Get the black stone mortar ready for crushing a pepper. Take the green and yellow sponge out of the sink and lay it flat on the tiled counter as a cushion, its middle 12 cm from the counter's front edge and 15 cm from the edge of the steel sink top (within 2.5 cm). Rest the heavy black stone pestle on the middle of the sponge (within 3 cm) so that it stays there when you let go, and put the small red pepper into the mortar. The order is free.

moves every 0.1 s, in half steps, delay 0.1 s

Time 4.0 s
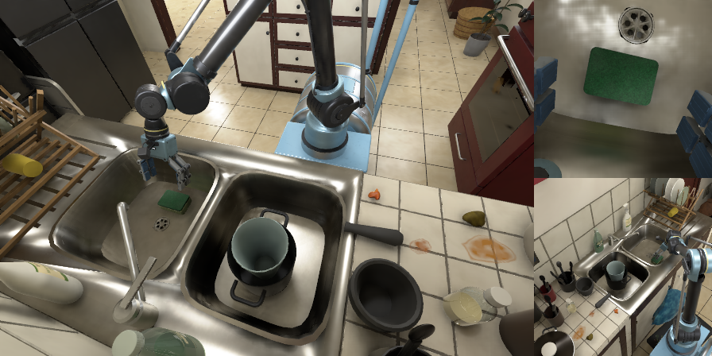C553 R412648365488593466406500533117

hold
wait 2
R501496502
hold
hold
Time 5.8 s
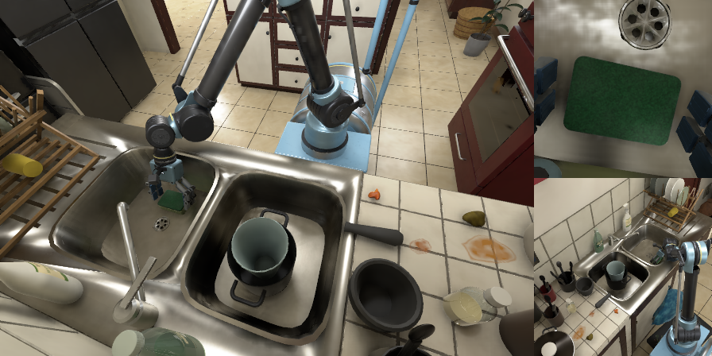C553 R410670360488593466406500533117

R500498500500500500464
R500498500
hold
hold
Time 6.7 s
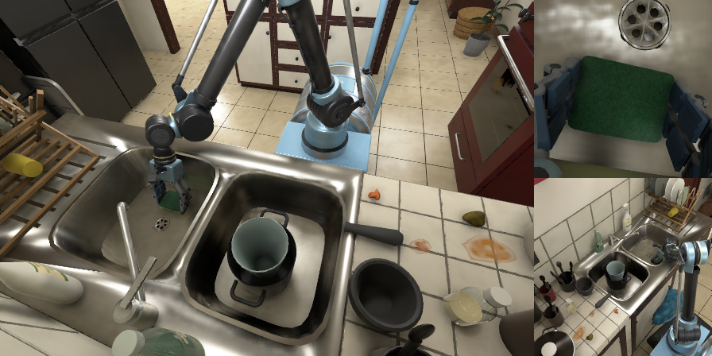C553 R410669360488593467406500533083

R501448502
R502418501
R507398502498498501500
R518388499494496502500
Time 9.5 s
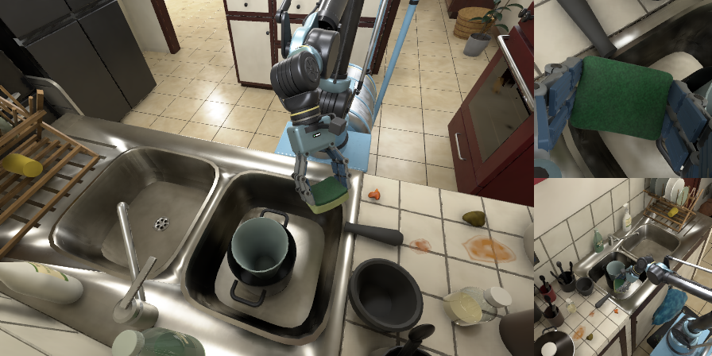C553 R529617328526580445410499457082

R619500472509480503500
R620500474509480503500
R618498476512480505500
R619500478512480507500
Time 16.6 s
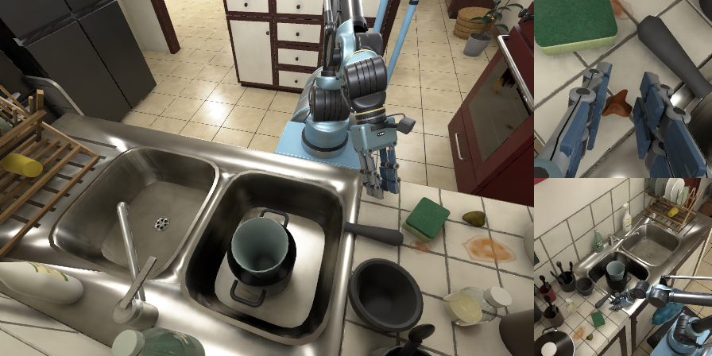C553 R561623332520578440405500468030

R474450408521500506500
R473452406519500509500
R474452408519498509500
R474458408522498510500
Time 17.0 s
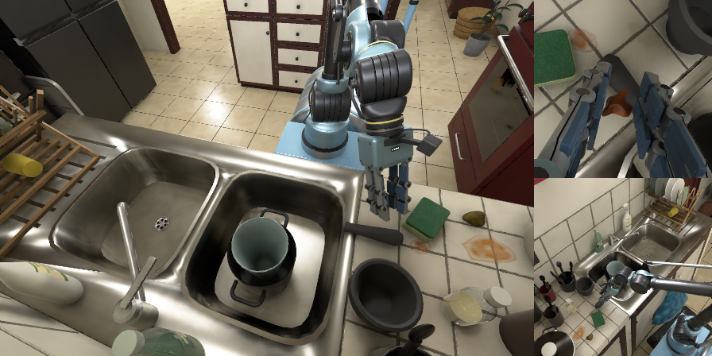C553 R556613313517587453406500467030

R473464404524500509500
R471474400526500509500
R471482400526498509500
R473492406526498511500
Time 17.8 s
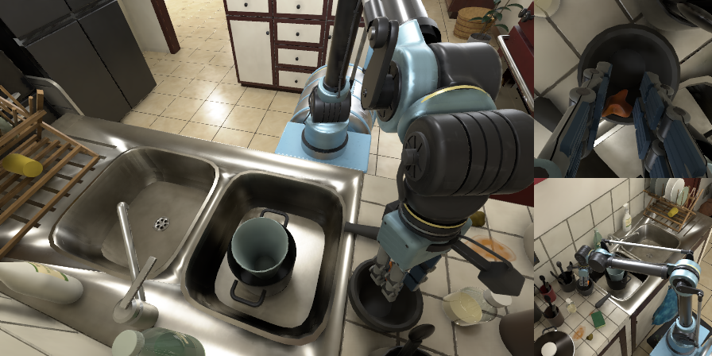C553 R545607276506599485406500465030

R498496494
hold
hold
hold
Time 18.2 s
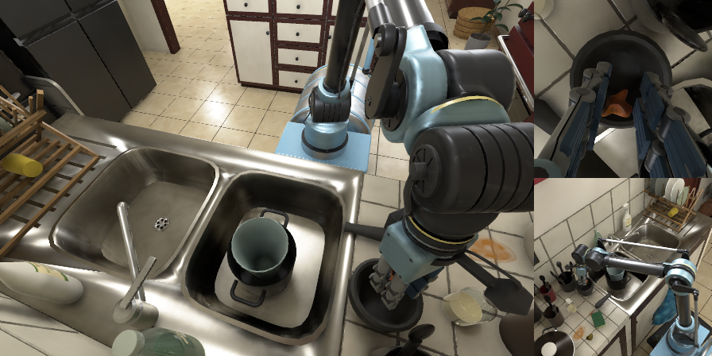C553 R545606274505599487406500465030

R500500500
hold
R500500500
hold
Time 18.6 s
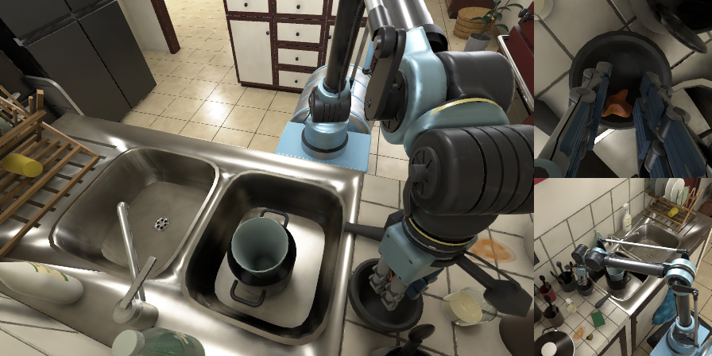C553 R544607274505599487406500465030

hold
hold
R501518502
R501542504
R501556502
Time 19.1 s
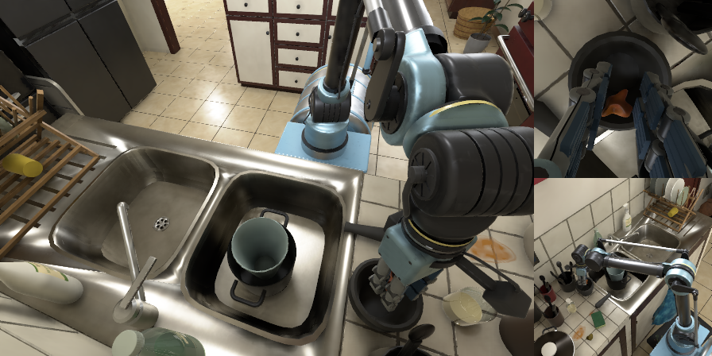C553 R544608274505599487406500465030

R501556502
R501550502
R501540502500500500510
R501520502500500500509
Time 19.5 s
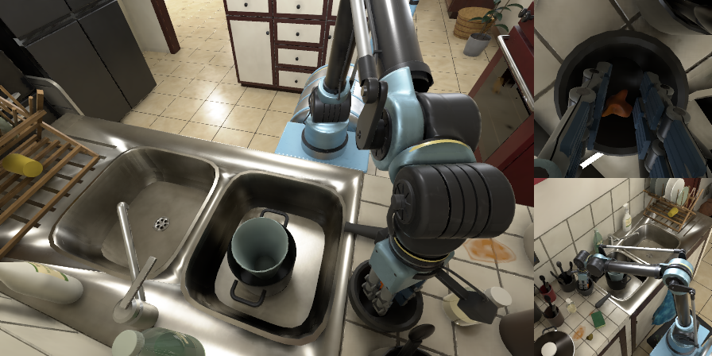C553 R545620274505599487406500465030

R501506502
hold
hold
hold
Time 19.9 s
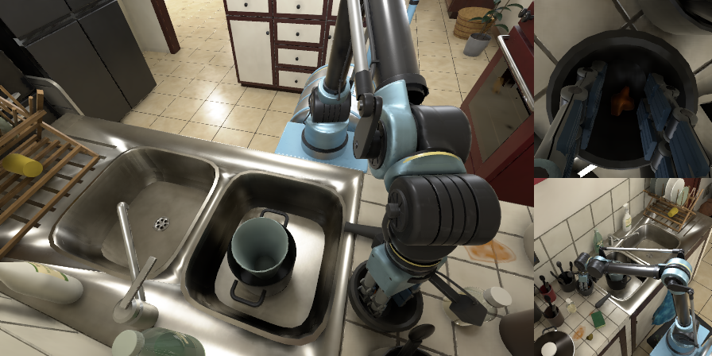C553 R545623274505599487406500465040

hold
hold
R501496502
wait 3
R501474502
R501450504
R500422506
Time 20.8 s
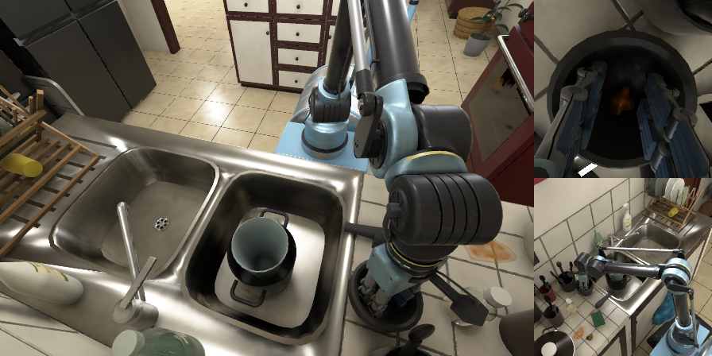C553 R545622274505599487406500465040

R502412512498496499503
R505434536493488496500
R509468564486478494505
R510496581481472491500
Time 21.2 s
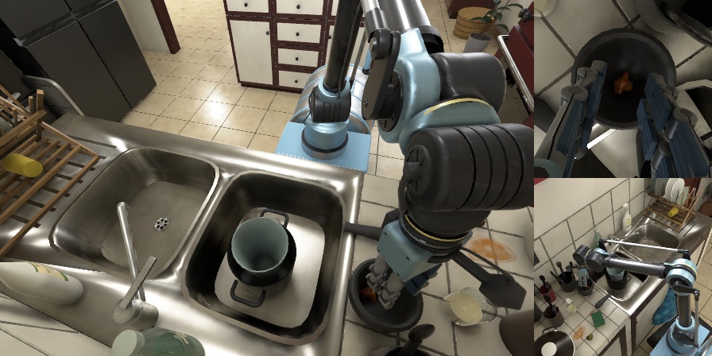C553 R545607277506599486408500462040

R509510579481470491508
R507516565482470489500
R507512550484470488505
R504508541486470488500
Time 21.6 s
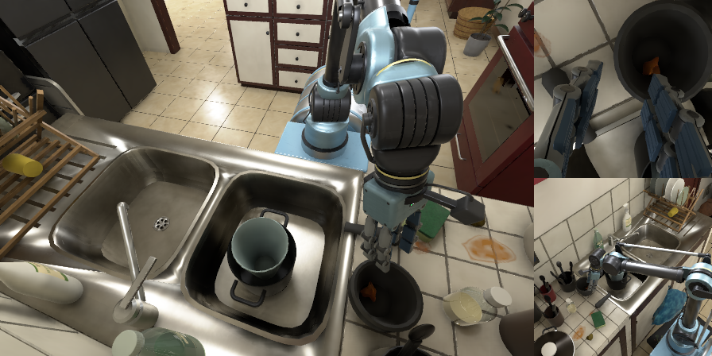C553 R547608292517595475417500444048

R506504540485470486500
R505502538485470486500
R505500536487470485505
R504498532487470485500
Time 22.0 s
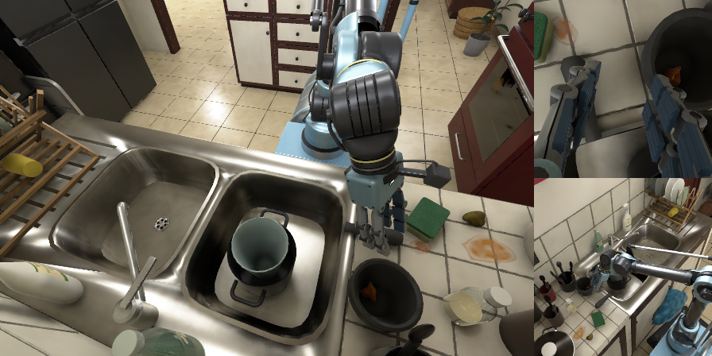C553 R548610300532590469431500428051

R503500530488470483503
R505500530488470483500
R504498528490470482500
R504498526492472481500
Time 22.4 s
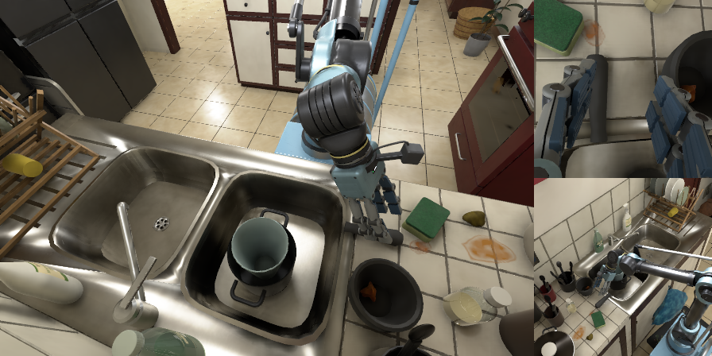C553 R549610306548582470448499415058

R503498524495474483504
R502498520496480487500
R502496514497486490500
R500496508499492496500
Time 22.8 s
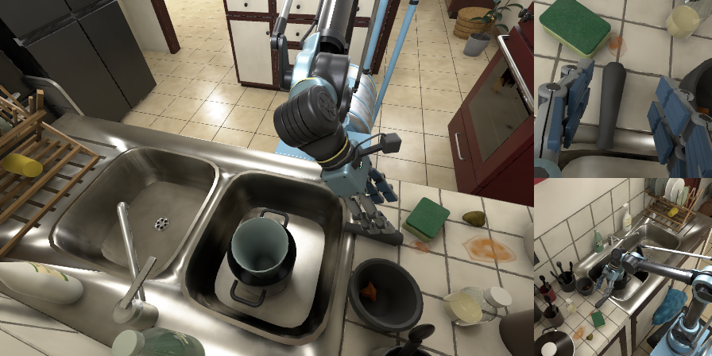C553 R550610310562575475463500407062

R501498504
hold
hold
hold
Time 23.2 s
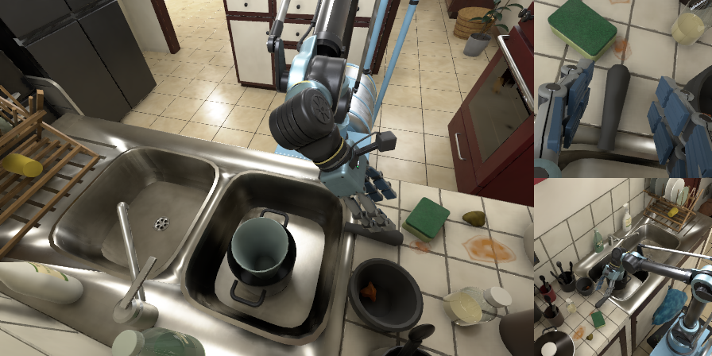C553 R550609311564573477467500406062

R506516500
R513534496
R519554494
R521564494
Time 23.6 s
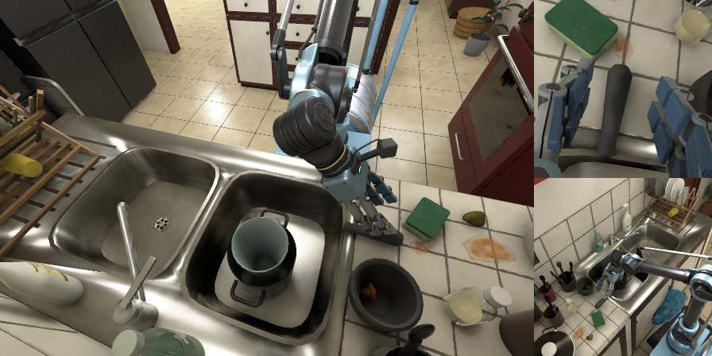C553 R552614310564573477467500406062

R519566494
R515560495
R510548499500500500500
R508536500
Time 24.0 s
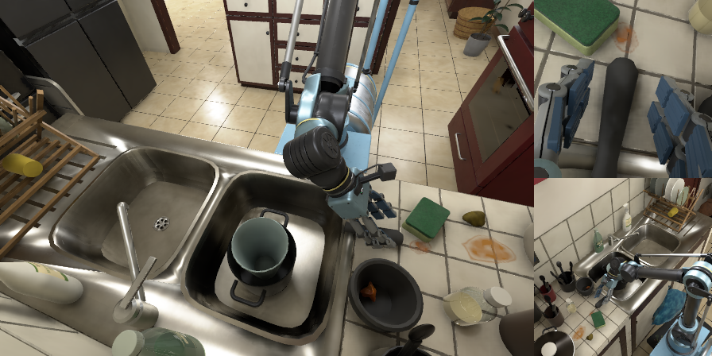C553 R555628309564573477467500406062

R504518501
hold
hold
R501496502500500500460
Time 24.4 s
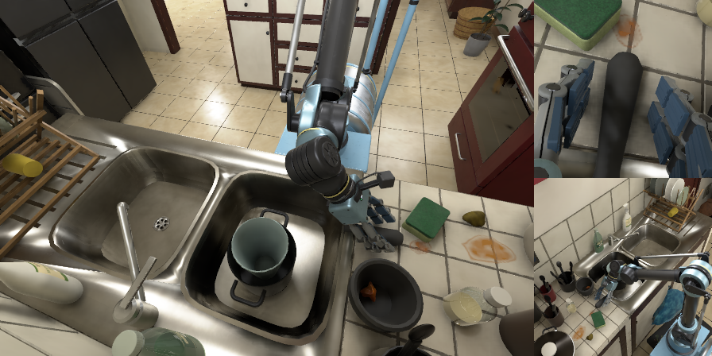C553 R556631309564573477467500406062

R501498502500500500460
R501498502500500500460
R501498502500500500474
hold
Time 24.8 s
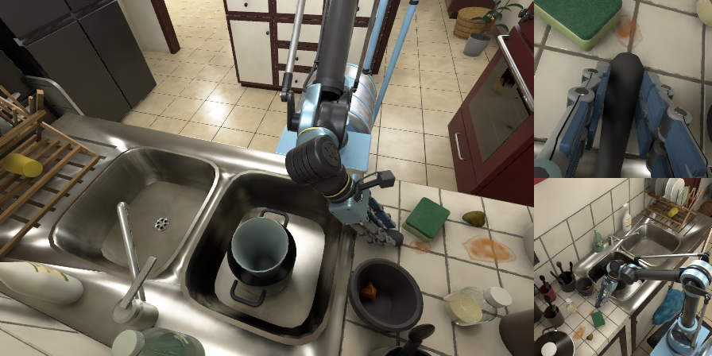C553 R556631309564573477467500406032

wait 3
R501480502
R503462503500502500500
R516444510500508500500
R529434514498514501500
R536432516498518501500
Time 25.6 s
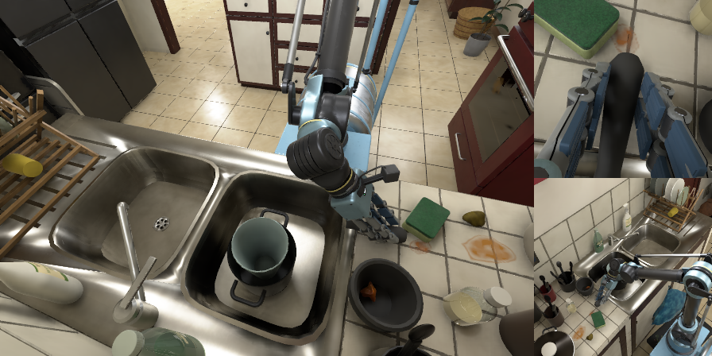C553 R557626309564573476465501406032

R533436513498518499500
R526450509499514498500
R516462505499510498500
R509480501499506498500
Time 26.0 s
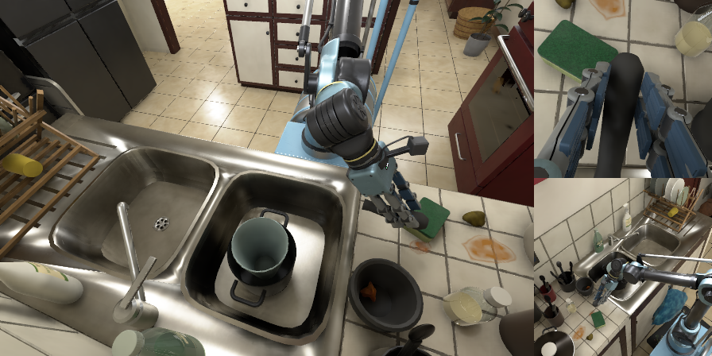C553 R564613312560574469454500411032

hold
R501496502
hold
hold
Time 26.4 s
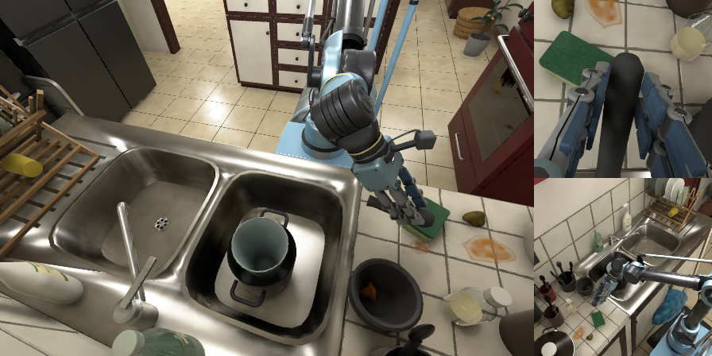C553 R565611311560573467452500412032

hold
R522498510500502500500
R547502517
R575506527498504501500
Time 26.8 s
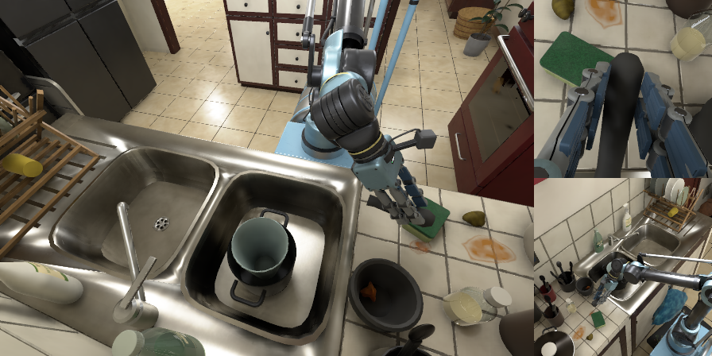C553 R566611312560573467452500412032

R587510530498504501500
R582528523500504500500
R566544511
R538554501
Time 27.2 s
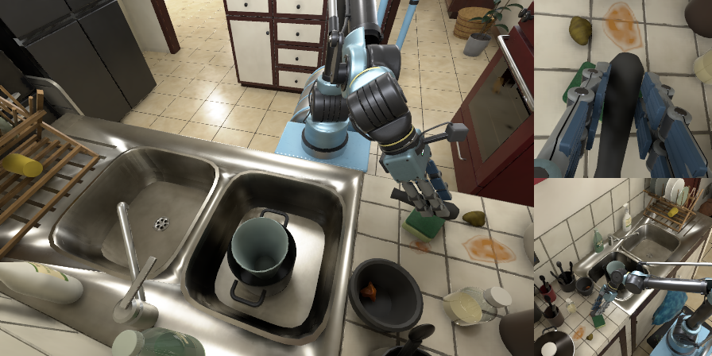C553 R582615317558574465449499414032

R515548500499500498526
R501526502
R499506504
hold
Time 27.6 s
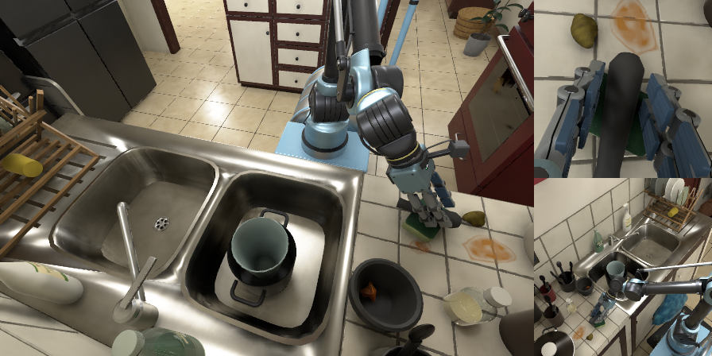C553 R587624317559573465449500414054

hold
hold
hold
hold
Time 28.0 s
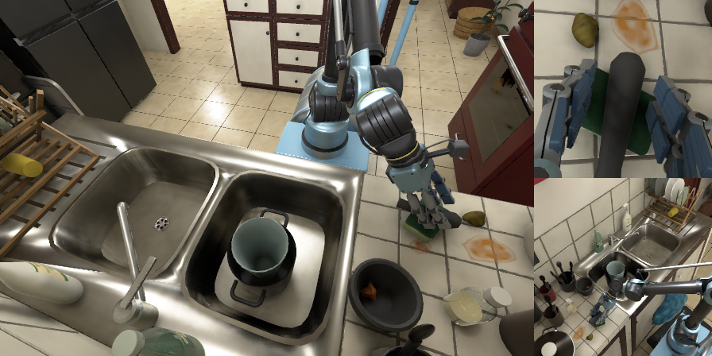C553 R587624317559573465449500414058

R494480506
R486460510500500500507
R476438518
R472428523500500500528
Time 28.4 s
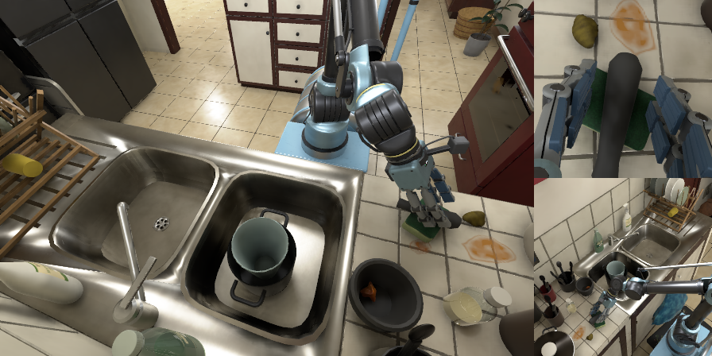C553 R585621317559573465449500414061

R464420526
R458418526500500500534
R460420525
R465430523500500500521
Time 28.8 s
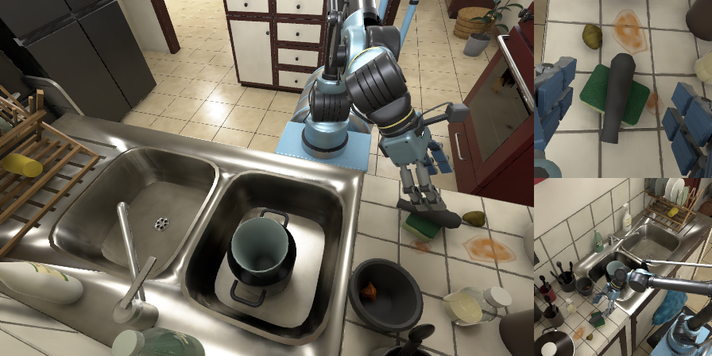C553 R578605322558573465449500414099

R474444518
R481460512
R490478507
hold
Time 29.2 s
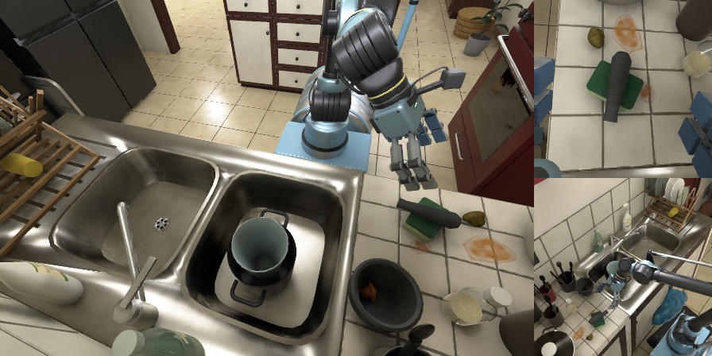C553 R572594326558573465449500414120

hold
hold
hold
hold
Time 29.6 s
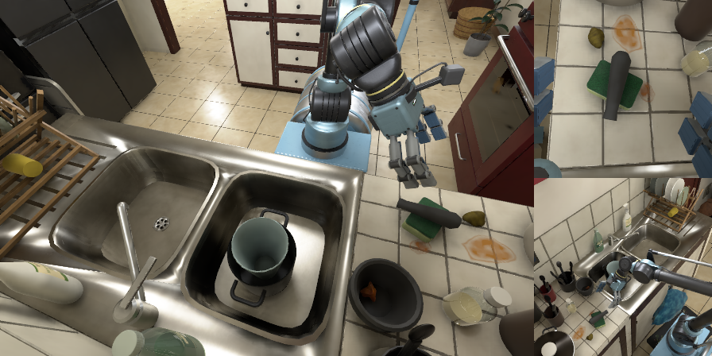C553 R572593326558573465449500414120

hold
hold
hold
hold
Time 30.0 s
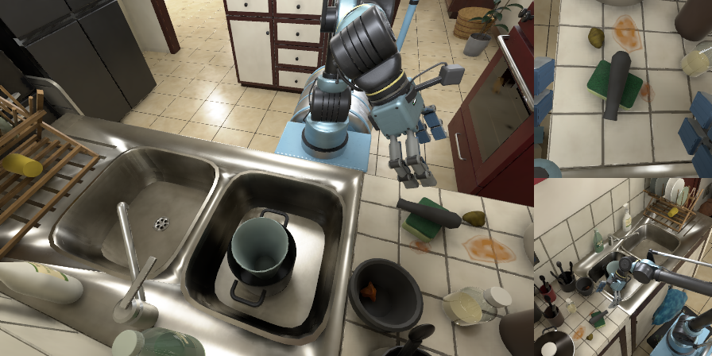C553 R572593326558573465449500414120

done
